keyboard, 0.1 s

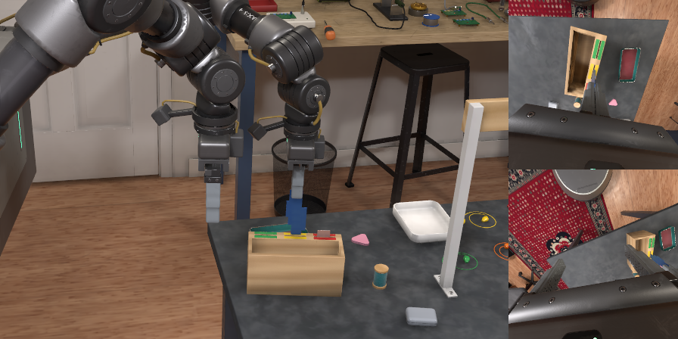R -41 676 1185, 0 100 -1, -3 1 100, 110. L 110 789 1412, 0 100 0, 0 0 100, 0. Camera 982, 2 47 88, 100 -4 0

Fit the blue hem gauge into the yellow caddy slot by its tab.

L> f2
